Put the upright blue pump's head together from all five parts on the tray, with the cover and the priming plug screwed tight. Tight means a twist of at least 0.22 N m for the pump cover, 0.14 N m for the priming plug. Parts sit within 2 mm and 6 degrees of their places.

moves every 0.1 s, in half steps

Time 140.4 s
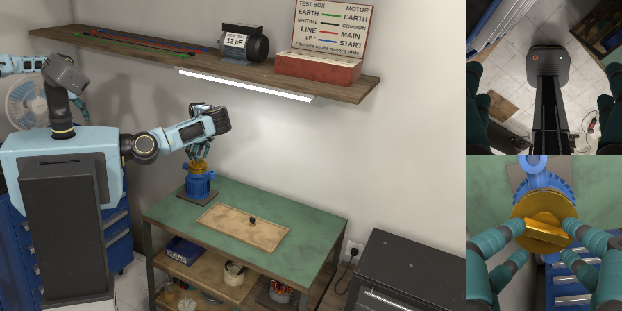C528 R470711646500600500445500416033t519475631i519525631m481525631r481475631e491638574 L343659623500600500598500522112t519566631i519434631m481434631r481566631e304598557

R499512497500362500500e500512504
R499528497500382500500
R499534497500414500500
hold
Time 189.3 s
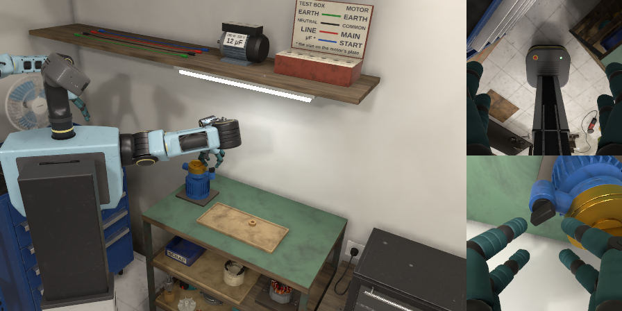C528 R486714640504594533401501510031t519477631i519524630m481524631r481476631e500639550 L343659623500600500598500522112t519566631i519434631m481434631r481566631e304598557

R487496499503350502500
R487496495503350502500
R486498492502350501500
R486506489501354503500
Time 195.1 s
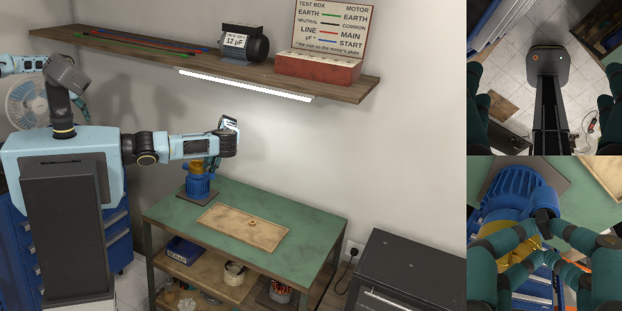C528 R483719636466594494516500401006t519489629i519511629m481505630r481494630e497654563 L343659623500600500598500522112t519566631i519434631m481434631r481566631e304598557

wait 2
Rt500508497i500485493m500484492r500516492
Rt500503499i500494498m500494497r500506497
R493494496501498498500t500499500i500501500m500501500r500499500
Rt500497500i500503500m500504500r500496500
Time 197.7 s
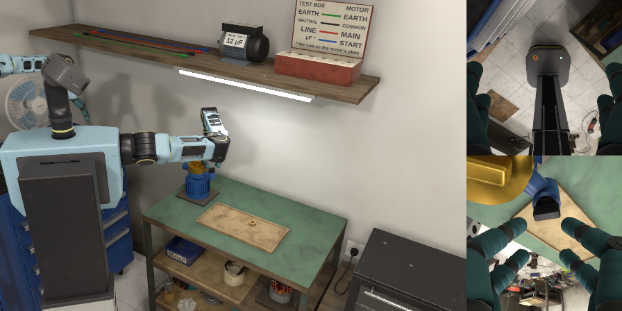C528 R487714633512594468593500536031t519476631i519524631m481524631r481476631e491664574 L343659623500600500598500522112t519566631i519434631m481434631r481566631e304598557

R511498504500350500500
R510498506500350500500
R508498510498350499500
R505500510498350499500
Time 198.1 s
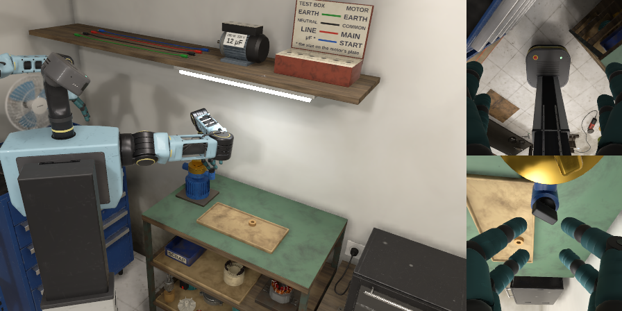C528 R489714635531594485544500590031t519476631i519524631m481524631r481476631e494659569 L343659623500600500598500522112t519566631i519434631m481434631r481566631e304598557

R503504511498352499500
R498518508499368502500
R496528507499392502500
R495526504499430502500
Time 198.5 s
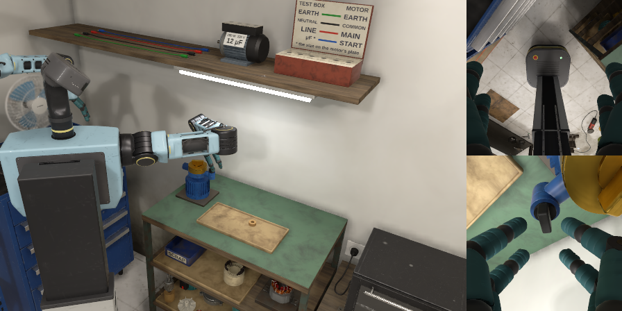C528 R490717637533594512464501593031t519476631i519524631m481524631r481476631e498650561 L343659623500600500598500522112t519566631i519434631m481434631r481566631e304598557

R497514501500462500500
hold
hold
hold
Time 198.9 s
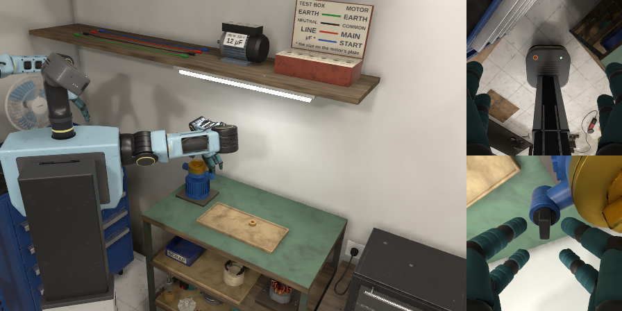C528 R490719638531594515454501589031t519476631i519524631m481524631r481476631e498648560 L343659623500600500598500522112t519566631i519434631m481434631r481566631e304598557

hold
R499498497500502500500t500505500i500496500m500495500r500506500
R499498497500504500500
R498498499502506501500t500505500i500496500m500495500r500506500
R498498496502506501500t500505500i500496500m500495500r500506500
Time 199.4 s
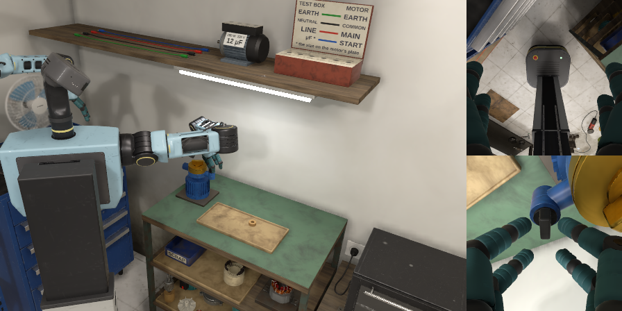C528 R490719638531594515456500590023t519481631i519520631m481519631r481481631e498648560 L343659623500600500598500522112t519566631i519434631m481434631r481566631e304598557

R498498496500506500500t500505500i500496500m500495500r500506500
R498498496500506500500t500505500i500496500m500495500r500506500
R499498497500506500500t500505500i500496500m500495500r500506500
R499498497500508500500t500505500i500496500m500495500r500506500
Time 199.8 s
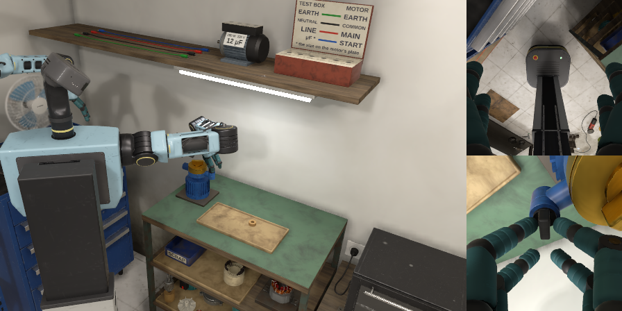C528 R490719638531594514459500591014t519487631i519516631m481514631r481487631e498649560 L343659623500600500598500522112t519566631i519434631m481434631r481566631e304598557

R500498496500514500500t500505500i500496500m500495500r500506500
R499498495500522500500t499500500i500496500m500495500r500506500
R499498495500528500500t500499500i500498501m500495500
R499498495500532500500i500501500m500495500
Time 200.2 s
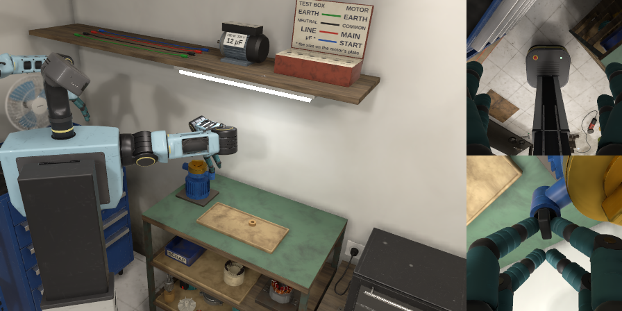C528 R490719637533594510469500595008t518488632i519513631m481509631r481494632e498650561 L343659623500600500598500522112t519566631i519434631m481434631r481566631e304598557

R499500495500540500500t500508497i500492497m500492496r500508496
R500498493501550498500t500514494i500484492m500485491r500517490
R498498492501556498500t500517492i500478488m500479487r500522486
R498498492501560498500i500478489m500480488
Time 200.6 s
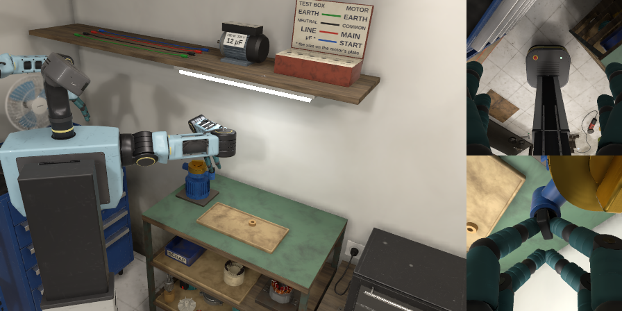C528 R490719636534594503490500599005t518490631i519512631m481507630r481496631e497654564 L343659623500600500598500522112t519566631i519434631m481434631r481566631e304598557

R496498491500560500500
R496498491500562500500e486526527
R496498491500562500500e486520527
R496498491499562497500
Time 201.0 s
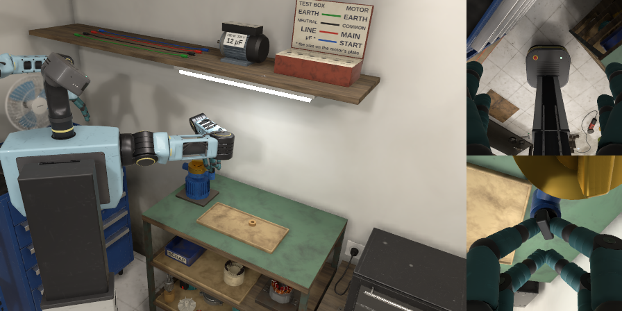C528 R490719635533594492524500597005t518491631i519511631m481506630r481496630e495658568 L343659623500600500598500522112t519566631i519434631m481434631r481566631e304598557

R495498492499562497500
R493498491501562498500
R493498491500562500500
R493498491500562500500
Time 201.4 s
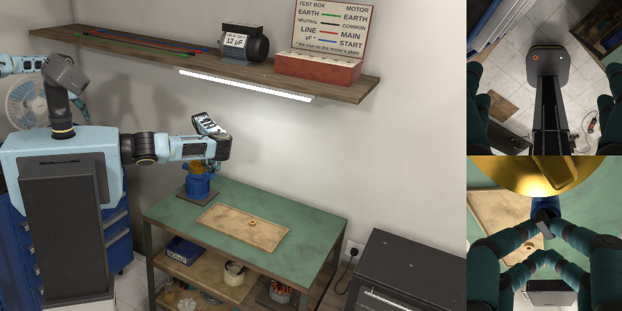C528 R489719634528594480559500581005t517490631i519512631m481506630r481496630e493661571 L343659623500600500598500522112t519566631i519434631m481434631r481566631e304598557

R493498491500562500500
R493498491500562500500
R493498491500562500500
R492498493500562500500
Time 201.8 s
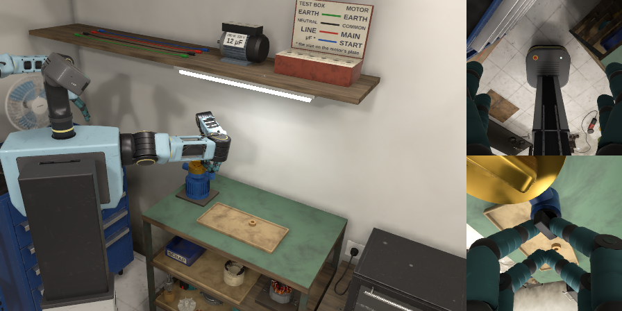C528 R488719633520594472580500559006t516490631i519512631m481506630r481496630e491663573 L343659624500600500598500522112t519566631i519434631m481434631r481566631e304598557

R491498492499562497500i499479490
R492498490499562497500i499479490
R499498495500486500500t505518491i498478490
Ri498478490
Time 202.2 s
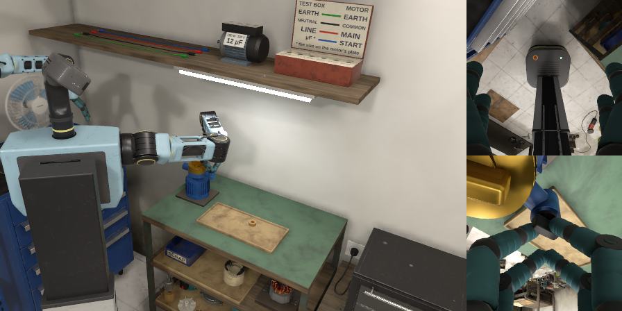C528 R487719634511594468595500532008t513488632i519512630m481506630r481496630e491664574 L343660624500600500598500522112t519566631i519434631m481434631r481566631e304598556

R501496494i497479490
Ri497478490
Ri496478490
R498498496i496478490
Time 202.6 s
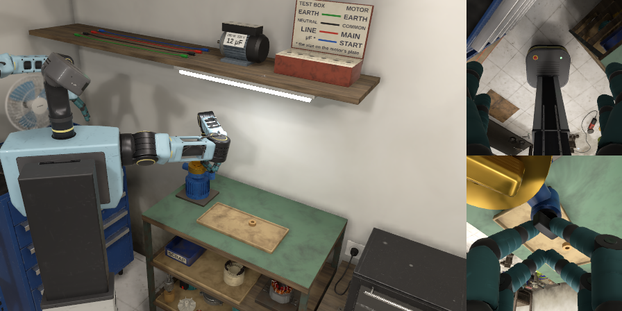C528 R488719633516594470588500548007t515489632i519512631m481506630r481496630e491664574 L343659624500600500598500522112t519566631i519434631m481434631r481566631e304598557

Ri496479490
Ri496479490
Ri495479490
R498498496500500500500i495479490
Ri495479490
Rm500481489r500520488
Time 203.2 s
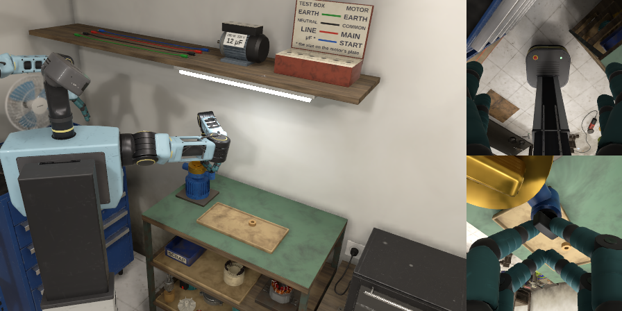C528 R488719633516594470587501549007t516489632i519512630m481506630r481496630e491664574 L343659623500600500598500522112t519566631i519434631m481434631r481566631e304598557

Rt504517491r500519488
Rt503515493i500483493m500486492r500515491
R498496496500504500500t501506498i500493498m500496497r500504497
R498496496500506500500t500499500i500501500m500504500r500496500
Rt500497500i500503500m500506500r500494500
Rt501495500i500505500m500507501r500493501
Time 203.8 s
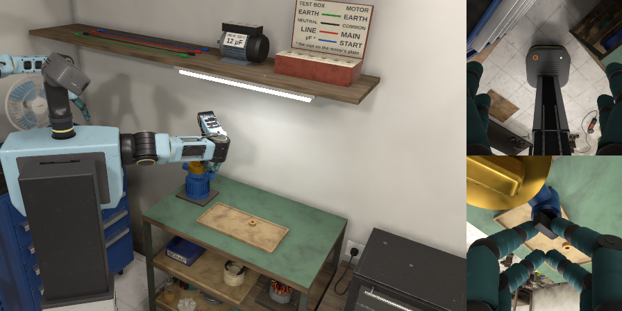C528 R487719633516594470588501547011t515487632i519514631m481510630r481493630e491664574 L343659624500600500598500522112t519566631i519434631m481434631r481566631e304598557

Rt502486499i500516500m500516501r500481501
Rt503481498i500522500m500517501r500480501
Rt502488499i500515500
Rt501497500i500503500
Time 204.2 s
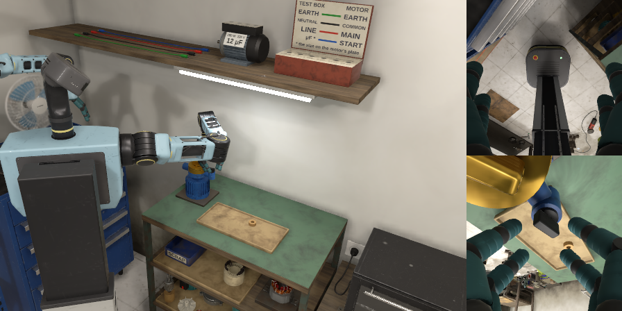C528 R487718633515594470588501547046t518470631i519532631m481526631r481474632e491664574 L343659623500600500598500522112t519566631i519434631m481434631r481566631e304598557

Rt501502500i500496500
Ri500495500
R498494496r500500499
R499490497
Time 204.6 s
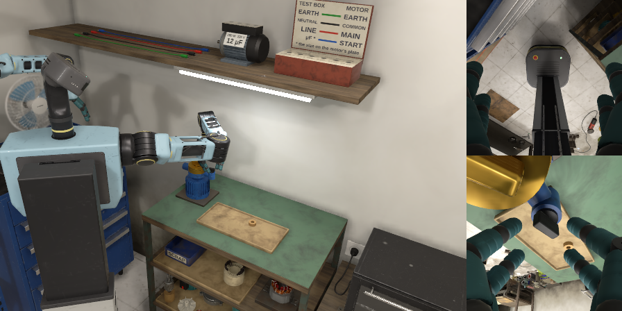C528 R487718633515594469588501547041t519472631i519529631m481529631r481471631e491664574 L343659623500600500598500522112t519566631i519434631m481434631r481566631e304598557

R499476497m500499500r500501500
R498460496
R496440488502500501500
R494424475503500502500
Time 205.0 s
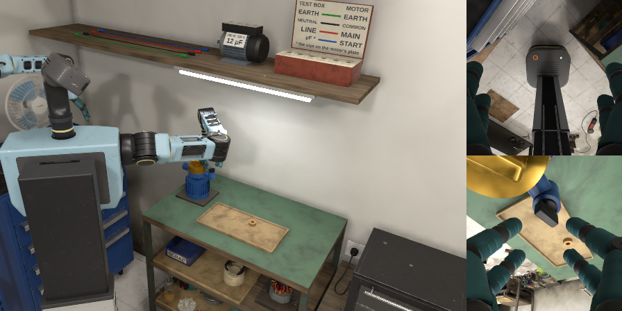C528 R487713633515594470588501547040t519472631i519528631m481528631r481472631e491663574 L343659623500600500598500522112t519566631i519434631m481434631r481566631e304598557

R491422445511500504500
R486428415516500508500
R481440388525500513500e544350361
R475452371529500518500e521332337
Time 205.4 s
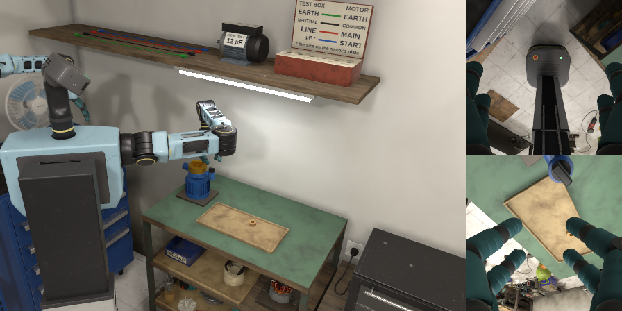C528 R486702623513597479588498548040t519472631i519528631m481528631r481472631e498648560 L343659624500600500598500522112t519566631i519434631m481434631r481566631e304598557

R474464372532502521500
R475474382529504522500
R478482405524504519500
R482486429517504515500
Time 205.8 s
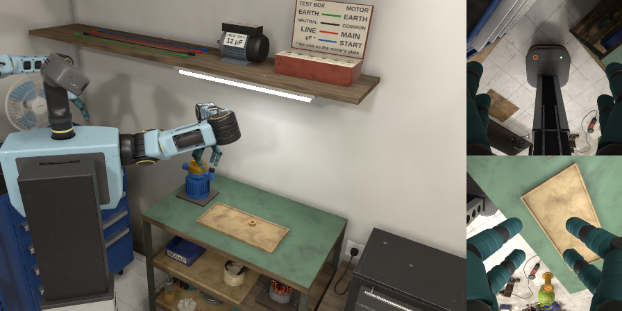C528 R482697604504600496588498547040t519472631i519528631m481528631r481472631e496626534 L342659623500600500598500522112t519566631i519434631m481434631r481566631e304598557

R490492454
hold
R497498489
hold
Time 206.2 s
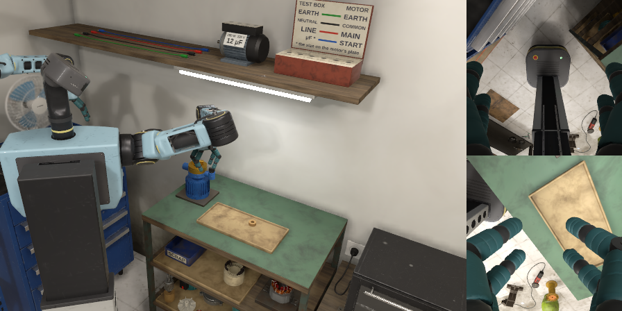C528 R481696599500600500589500546040t519472631i519528631m481528631r481472631e494624526 L343659623500600500598500522112t519566631i519434631m481434631r481566631e304598557

hold
hold
hold
hold
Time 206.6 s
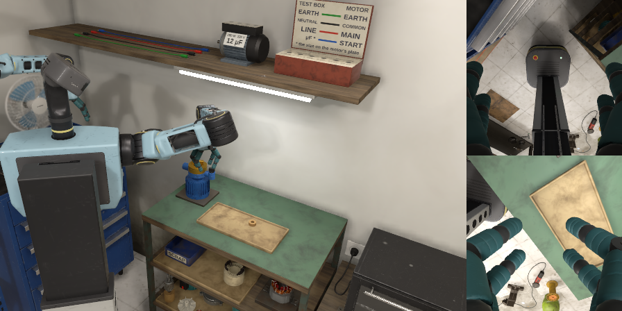C528 R480696599500600500589500546040t519472631i519528631m481528631r481472631e494624526 L343659623500600500598500522112t519566631i519434631m481434631r481566631e304598557

hold
hold
hold
hold
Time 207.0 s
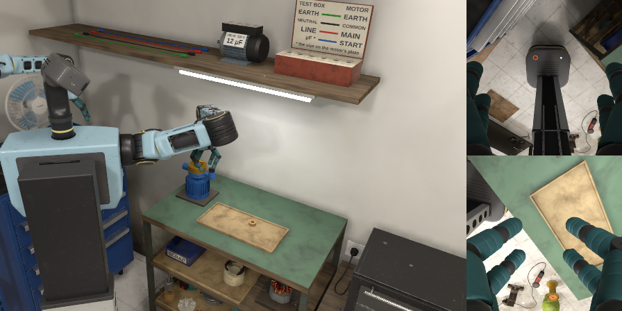C528 R481696599500600500589500546040t519472631i519528631m481528631r481472631e494624526 L343659623500600500598500522112t519566631i519434631m481434631r481566631e304598557

done
